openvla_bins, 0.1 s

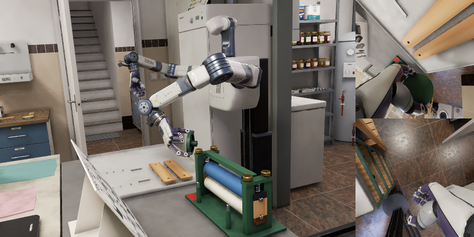R -222 -165 1943, 64 69 -35, -45 70 56, 37, tips 14 21 124, 21 73 125, 4 73 125, -13 73 122, -27 75 109. L 46 98 1269, 96 25 10, 17 -86 49, 83, tips 16 2 125, 25 -97 125, 6 -96 125, -10 -43 56, -22 -42 51. Base. Camera 501, -6 -98 -20

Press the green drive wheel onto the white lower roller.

128 128 128 128 128 128 98 128 128 128 128 128 128 128 128 128 128 128 128 128 128 128 129 132 123 125 141 134 180 128 128 128 128 128 128 128 128 128 128 128 128 128 128 128 128 128 128
